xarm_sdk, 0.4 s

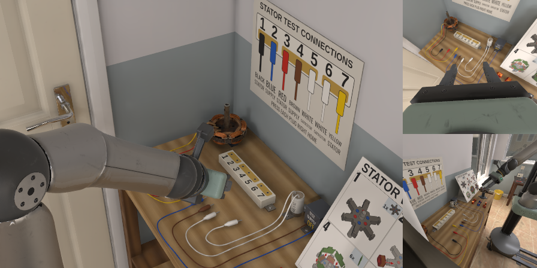R 281 -378 1096, 48 -57 -67, -78 -63 -2, 62. Camera -467 28 1859, 71 -37 -60, -47 -88 -2
arm.set_servo_cartesian([280.9, -378.1, 1095.5, -178.2, -47.8, -52.5])
arm.set_gripper_position(479)

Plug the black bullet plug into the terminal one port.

arm.set_servo_cartesian([346.6, -383.3, 1069.0, -182.7, -45.4, -53.1])
